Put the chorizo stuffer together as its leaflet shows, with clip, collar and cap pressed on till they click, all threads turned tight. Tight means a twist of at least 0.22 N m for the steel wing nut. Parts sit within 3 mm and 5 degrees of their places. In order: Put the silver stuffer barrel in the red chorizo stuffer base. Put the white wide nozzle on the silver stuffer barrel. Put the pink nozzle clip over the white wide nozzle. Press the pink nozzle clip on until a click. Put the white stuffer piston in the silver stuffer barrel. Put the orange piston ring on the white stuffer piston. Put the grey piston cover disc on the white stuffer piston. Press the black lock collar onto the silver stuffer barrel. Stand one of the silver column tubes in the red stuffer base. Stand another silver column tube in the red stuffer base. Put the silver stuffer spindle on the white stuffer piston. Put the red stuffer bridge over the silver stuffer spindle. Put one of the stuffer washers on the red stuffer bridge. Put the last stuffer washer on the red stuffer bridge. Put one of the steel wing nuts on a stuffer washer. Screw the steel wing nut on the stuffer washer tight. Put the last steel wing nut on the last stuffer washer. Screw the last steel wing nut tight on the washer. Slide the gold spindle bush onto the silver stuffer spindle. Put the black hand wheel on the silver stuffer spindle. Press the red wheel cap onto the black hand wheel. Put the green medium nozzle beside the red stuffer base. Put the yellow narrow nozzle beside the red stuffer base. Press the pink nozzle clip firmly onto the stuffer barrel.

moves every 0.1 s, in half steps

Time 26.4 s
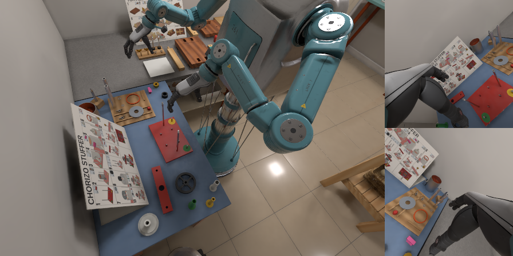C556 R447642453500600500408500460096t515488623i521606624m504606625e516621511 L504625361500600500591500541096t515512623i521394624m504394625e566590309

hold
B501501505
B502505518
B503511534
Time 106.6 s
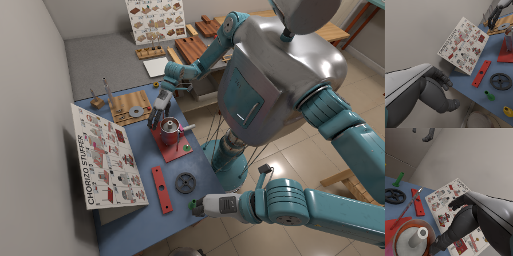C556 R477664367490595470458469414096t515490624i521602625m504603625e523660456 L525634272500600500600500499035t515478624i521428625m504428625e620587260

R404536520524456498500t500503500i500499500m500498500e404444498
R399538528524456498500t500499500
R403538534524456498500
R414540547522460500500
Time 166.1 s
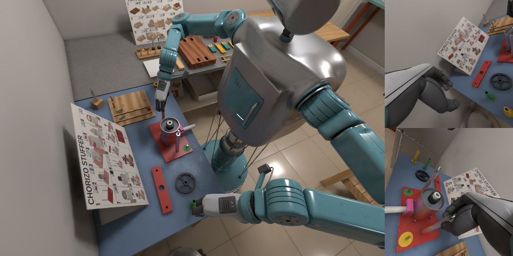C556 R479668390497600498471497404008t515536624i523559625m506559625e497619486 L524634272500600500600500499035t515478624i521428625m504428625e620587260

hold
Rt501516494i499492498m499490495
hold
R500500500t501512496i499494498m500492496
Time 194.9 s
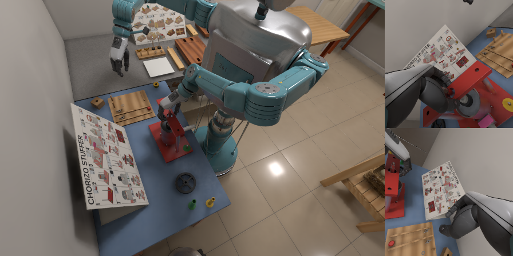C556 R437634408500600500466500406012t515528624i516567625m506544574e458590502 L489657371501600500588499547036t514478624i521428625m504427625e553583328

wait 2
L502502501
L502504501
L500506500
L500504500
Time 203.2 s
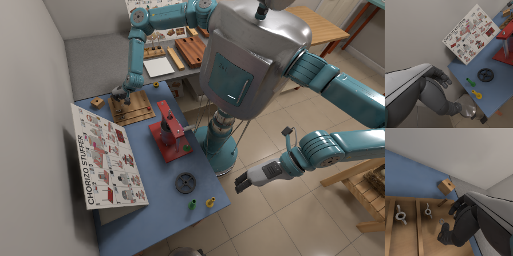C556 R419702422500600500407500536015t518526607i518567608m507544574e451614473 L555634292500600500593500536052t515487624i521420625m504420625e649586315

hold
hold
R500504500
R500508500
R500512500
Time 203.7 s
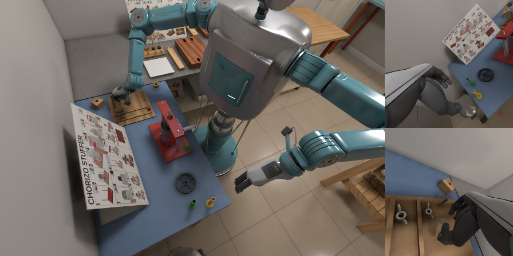C556 R419703422500600500407500536015t518526607i518567608m507544574e451614473 L555634292500600500593500535052t515487624i521420625m504420625e649586315

R500512500
R500510500
R500510500
R500512500502502501500
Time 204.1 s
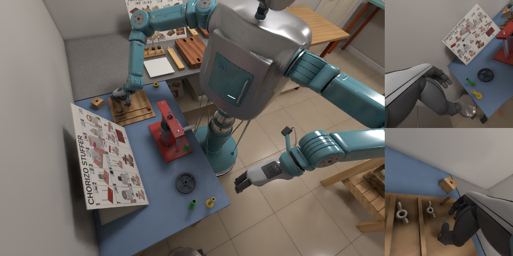C556 R419706422500600500407500536015t518526607i518567608m507544574e451616472 L555634292500600500593500535052t515487624i521420625m504420625e649586315

R500512500
R500510500500500500500
R500510500
R500508500
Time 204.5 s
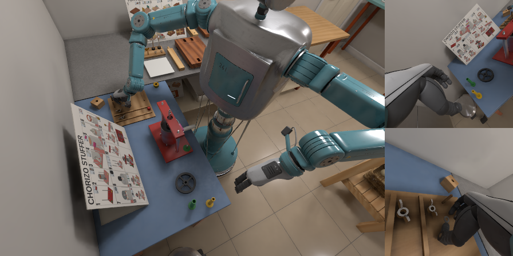C556 R419708422500600500407500537015t518526607i518567608m507544574e452617471 L555634292500600500593500535052t515487624i521420625m504420625e649586315

R500506500
R500506500
R500506500
R500500500i499501500
Rt499501500
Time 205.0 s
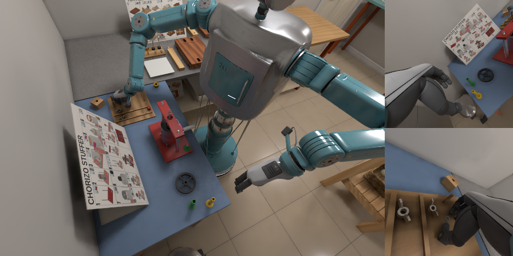C556 R419709422500600500407500537015t518526607i518567607m507544574e452618470 L555634292500600500593500535052t515487624i521420625m504420625e649586315

hold
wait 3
Rt501502500i500498500
Rt501505500i501495501
hold
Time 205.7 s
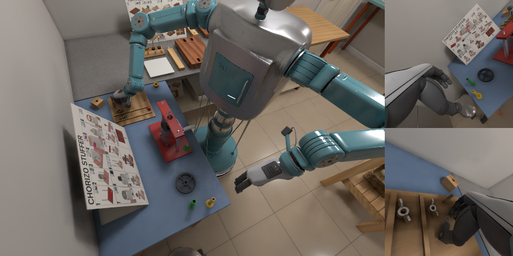C556 R418709422500600500407500537011t517528607i517565608m507544574e452618470 L555634292500600500593500536052t515487624i521420625m504420625e649586315

Ri500495500
Rt500502500i500495500
Ri501495500
R502500501t500502500i501495500
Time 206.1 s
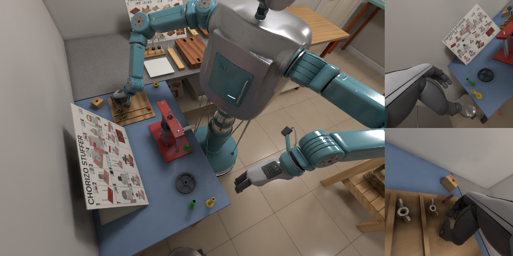C556 R418709422500600500407500537004t518532607i518559608m507544574e452617471 L555634292500600500593500536052t515487624i521420625m504420625e649586315

Rt500503500i501495500
Rt500499499i500499499
Rt500502498i500498498m500500499
Rt500503498i500497498m500500497
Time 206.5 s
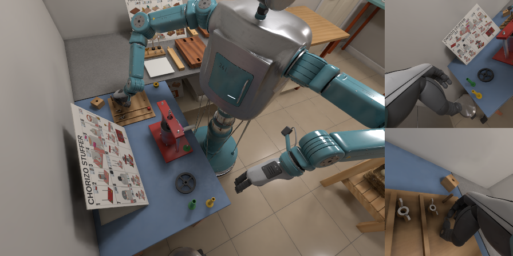C556 R419709422500600500407500537004t518532606i519557608m507544574e452617471 L555634292500600500593500536052t515487624i521420625m504420625e649586315

R500496500t500504498
R500492500i501496498m500500497
R498488499m500500497
R498482499m500500497
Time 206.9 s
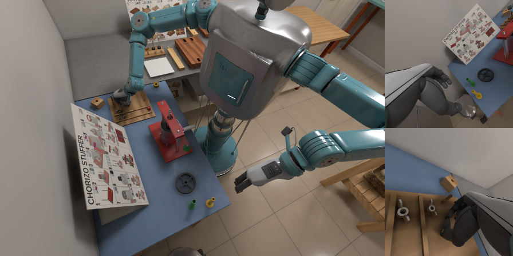C556 R419707422500600500407500537003t518533606i519558608m507544570e452617471 L555634292500600500593500535052t515487624i521420625m504420625e649586315

R504468497500498500500
R508452493500496500500m500500497
R517428483500492500500
R526408477500488500500
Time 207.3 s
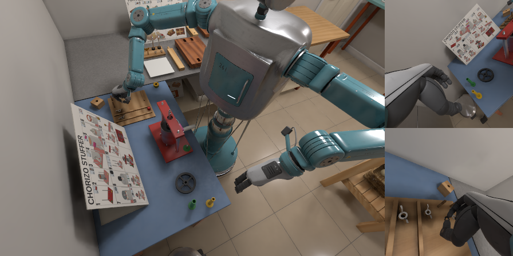C556 R420697420500600500406500534003t518533606i519558608m507544566e451613475 L555634292500600500593500535052t515487624i521420625m504420625e649586315

R532396473500484500500m500501498e492454516
R533392471500482500500
R534392470501482498500
R533392471501484498500
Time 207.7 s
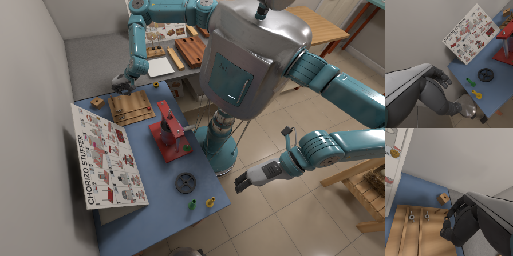C556 R427675414499600500402500522004t518533606i519558608m507545564e449604478 L555634292500600500593500536052t515487624i521420625m504420625e649586315

R534392470501484498500
R534392470502484501500e494456495
R535394468502482501500
R541398464501480498500
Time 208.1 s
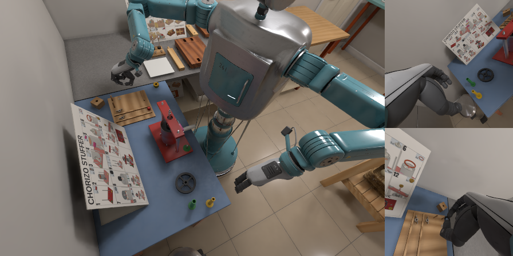C556 R435652408499600500401499510004t518533606i519558608m507545564e448595477 L555634292500600500593500536052t515487624i521420625m504420625e649586315

R556416451501472498500
R571440438501464498500
R580466427500460500500
R587486423500458500500e497488426
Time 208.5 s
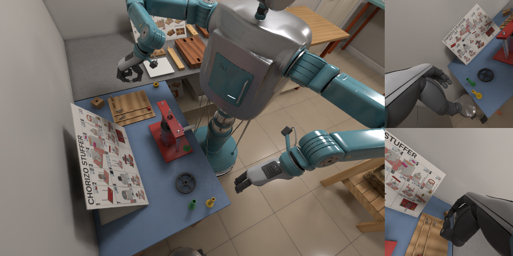C556 R446639398500600500401500490004t518533606i519558608m507545564e447591468 L555634292500600500593500536052t515487624i521420625m504420625e649586315

R589498423500456500500e500490425
R589502423501456498500e506492421
R589504423499456497500
R587506423498456499500
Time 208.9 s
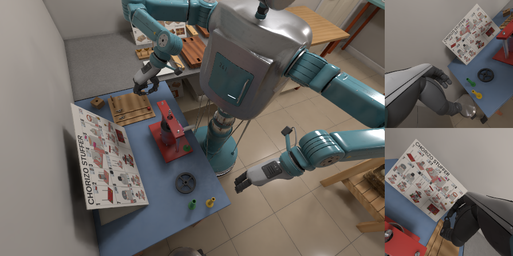C556 R467638379500600501410500456004t518533606i519558608m507545564e448589451 L555634292500600500593500535052t515487624i521420625m504420625e649586315

R586516425498456499500
R585530427500456500500e519514427
R581546430500458500500e525520428
R576554432498462499500e526528435
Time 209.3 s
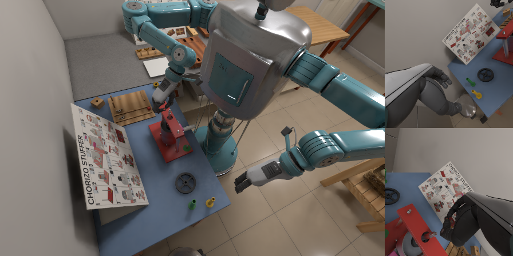C556 R485644364499600501429500430004t518533606i519558608m507545564e453592435 L555634292500600500593500536052t515487624i521420625m504420625e649586315

R568556439498466499500e525532446
R559554450498470499500e526532455
R540540466498480499500
R522530482498490499500
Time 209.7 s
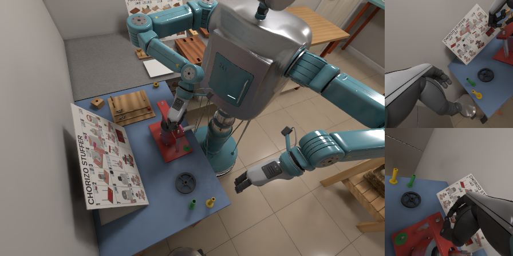C556 R498655353499600500445500417004t518533606i519558608m507545564e458598424 L555634292500600500593500536052t515487624i521420625m504420625e649586315

R508522493498496499500
R502514496500498500500
R498508499
hold
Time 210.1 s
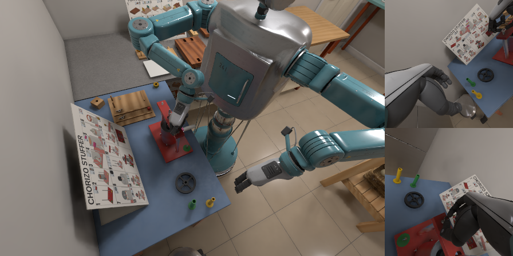C556 R499658352499600500447500415004t518533606i519558608m507545564e459600423 L555634292500600500593500535052t515487624i521420625m504420625e649586315

Rt501502499i501495497
hold
hold
R500502500
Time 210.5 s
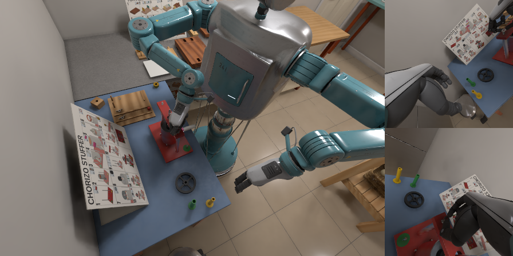C556 R499658352499600500447500415004t518533607i519558608m507545564e459600424 L555634292500600500593500536052t515487624i521420625m504420625e649586315

R500506500
R498508499
R499506497
R501506498
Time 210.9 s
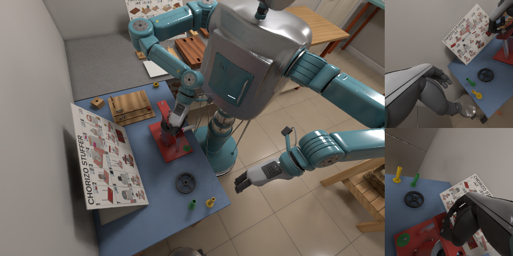C556 R498659352499600500447500415004t518533607i519558608m507545564e459601424 L555634292500600500593500536052t515487624i521420625m504420625e649586315

R500506500
R500504500
R500500500
hold
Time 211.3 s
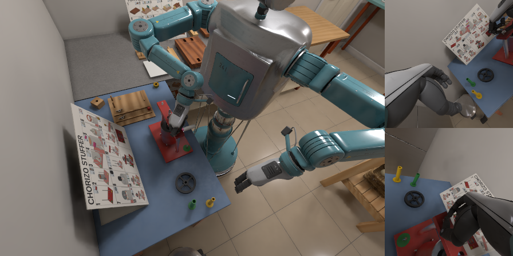C556 R498660352499600500447500415004t518533607i519558608m507545564e459602424 L555634292500600500593500536052t515487624i521420625m504420625e649586315

hold
hold
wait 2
R500494500
R502490501
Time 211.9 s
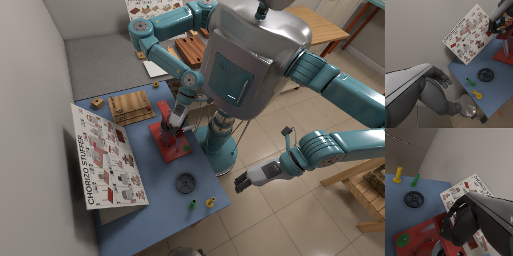C556 R498659352499600500447500415004t518533607i519558608m507545564e459601424 L555634292500600500593500536052t515487624i521420625m504420625e649586315

R500490500
R500494500
hold
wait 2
R500502500
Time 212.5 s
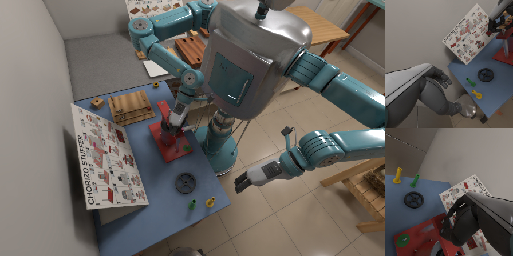C556 R498658352499600500447500415004t518533607i519558608m507545564e459601423 L555634292500600500593500536052t515487624i521420625m504420625e649586315

R499506502
R499508502
R500506500
R498504499
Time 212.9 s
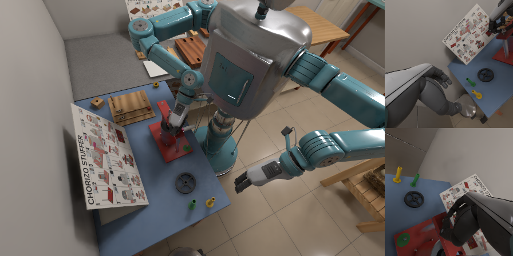C556 R498659352499600500447500415004t518533607i519558608m507545564e459601424 L555634292500600500593500535052t515487624i521420625m504420625e649586315

R500506500
R500506500
R500504500
R500500500
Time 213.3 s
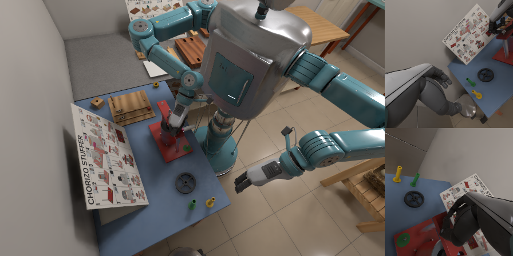C556 R498660352499600500447500415004t518533607i519558608m507545564e459602424 L555634292500600500593500536052t515487624i521420625m504420625e649586315

hold
hold
hold
hold
Rt499503498
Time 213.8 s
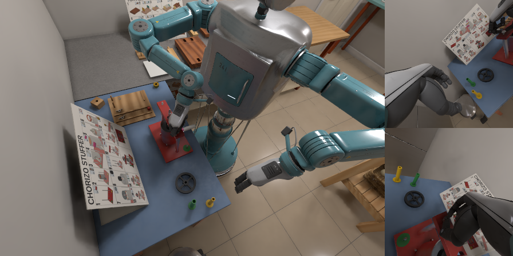C556 R498660352499600500447500415004t518533607i519558608m507545564e459602424 L555634292500600500593500536052t515487624i521420625m504420625e649586315

R500498500
R500494500
R500490500
R500490500
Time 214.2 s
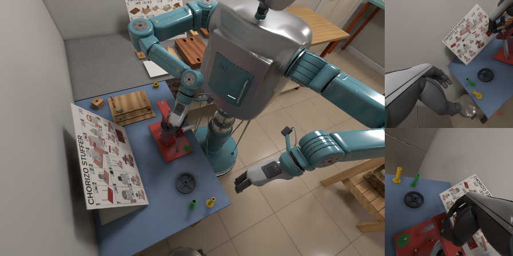C556 R498659352499600500447500415004t518533607i519558608m507545564e459601424 L555634292500600500593500536052t515487624i521420625m504420625e649586315

R500494500
R500496500
hold
hold
hold
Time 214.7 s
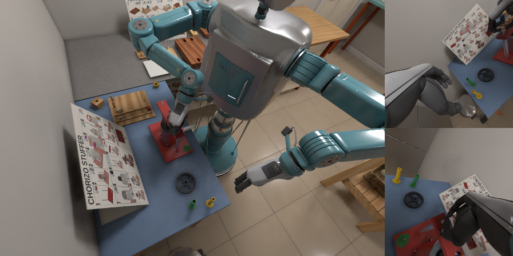C556 R498658352499600500447500415004t518533607i519558608m507545564e459601424 L555634292500600500593500536052t515487624i521420625m504420625e649586315

R500504500
R500508500
R499508502
R499506502
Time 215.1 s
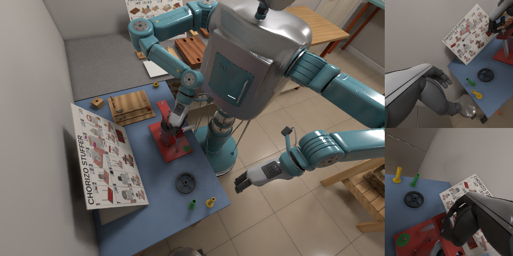C556 R498659352499600500447500415004t518533607i519558608m507545564e459602424 L555634292500600500593500536052t515487624i521420625m504420625e649586315

R500506500
R500506500i500496499
R500506500
R500506500
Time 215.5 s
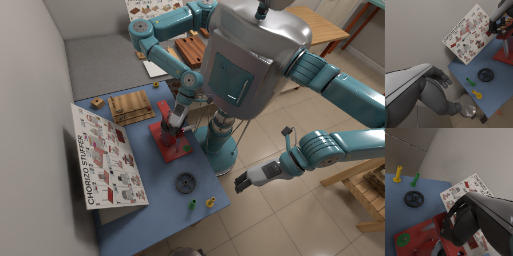C556 R498660352499600500447500415004t518533607i518558608m507545564e459602424 L555634292500600500593500536052t515487624i521420625m504420625e649586315

R500506500
R500506500
R500506500
R500508500
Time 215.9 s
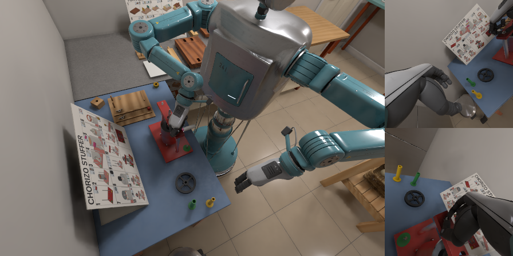C556 R498661352499600500447500415004t518533607i518558609m507545564e459603424 L555634292500600500593500536052t515487624i521420625m504420625e649586315

hold
hold
hold
Rt500501499i500498499
R500500500t500499500i500501500
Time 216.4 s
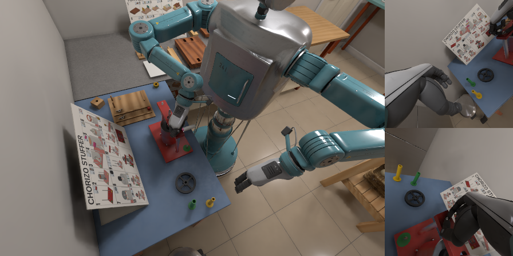C556 R498662352499600500447500415004t518533607i518558609m507545564e459603424 L555634292500600500593500536052t515487624i521420625m504420625e649586315

hold
Rt500498500i500502500
Rt500494500i499507499m500499504
Rt500493500i499509499m500499506
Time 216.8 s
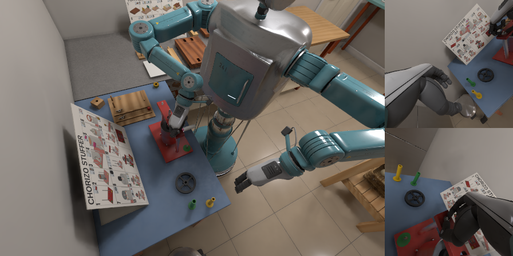C556 R498662352499600500447500415008t518530607i518561608m507545565e459603424 L555634292500600500593500536052t515487624i521420625m504420625e649586315

Rt499496500m500499507
Rm500500505
Rm500500504
hold
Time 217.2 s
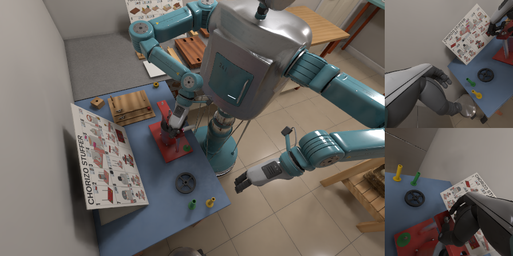C556 R498662352499600500447500415015t517526607i517568608m507544573e459603424 L555634292500600500593500536052t515487624i521420625m504420625e649586315

R500486500
R499466502
R483446517500508500500
R461436537500520500500e478460532
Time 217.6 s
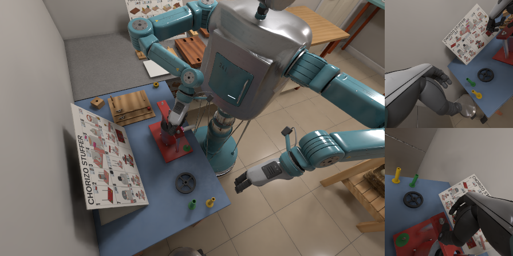C556 R497656353499600500445500416015t517526607i517568608m507544574e458600425 L555634292500600500593500536052t515487624i521420625m504420625e649586315

R445430552500530500500e473456545
R436432561500536500500e474460552
R432438565501538498500e475466559
R427444567501540498500e476466566
